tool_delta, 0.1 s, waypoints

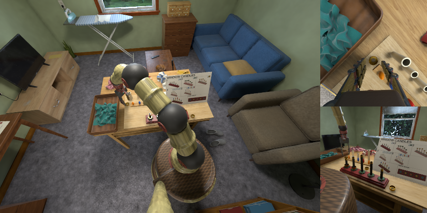R -323 850 575, 0 100 0, 55 0 84, 52. Camera 925, 0 86 52, 100 0 0

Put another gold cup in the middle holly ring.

R500501530500501501500
